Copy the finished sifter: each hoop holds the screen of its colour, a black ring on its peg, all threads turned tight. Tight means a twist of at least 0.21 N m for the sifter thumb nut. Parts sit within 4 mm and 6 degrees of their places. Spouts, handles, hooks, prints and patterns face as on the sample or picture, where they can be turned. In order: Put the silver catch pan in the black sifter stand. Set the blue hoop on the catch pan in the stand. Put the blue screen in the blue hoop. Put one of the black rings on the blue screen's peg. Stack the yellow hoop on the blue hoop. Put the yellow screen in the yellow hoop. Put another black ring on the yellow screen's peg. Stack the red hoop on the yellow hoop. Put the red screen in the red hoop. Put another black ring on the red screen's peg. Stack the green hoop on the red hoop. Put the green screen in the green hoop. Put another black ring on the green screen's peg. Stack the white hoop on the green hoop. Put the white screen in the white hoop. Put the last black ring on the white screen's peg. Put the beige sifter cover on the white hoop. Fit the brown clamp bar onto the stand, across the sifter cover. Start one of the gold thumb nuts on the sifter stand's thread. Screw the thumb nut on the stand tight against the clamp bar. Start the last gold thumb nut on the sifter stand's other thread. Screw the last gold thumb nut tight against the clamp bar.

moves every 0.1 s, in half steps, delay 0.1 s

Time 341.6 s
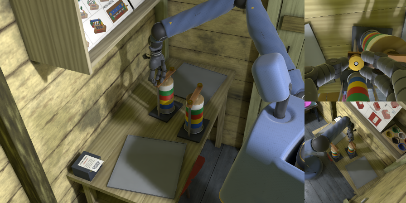C540 R491785629500600500565500576019t500477676i515519678m485519678e597661618

R500498498500600500500
R500498498500598500500
R500496498498598500500
R500496498498598500500e498532521
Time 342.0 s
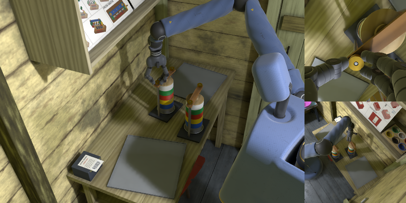C540 R491785629500600500599500510019t500477676i515519678m485519677e598667623

R500498498500598500500
R502496498500598500500
R502496498500598500500e498530519
R502498498500596498500
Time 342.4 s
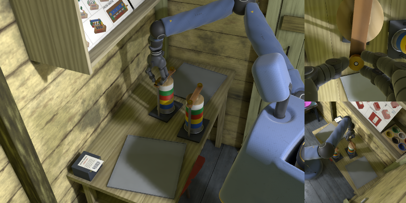C540 R491785629500600500579500439019t500477676i515519678m485520677e599674628

R502496498500596500500
R502498498500594500500e500530518
R502498498500594500500
R502496498500594500500e497524513
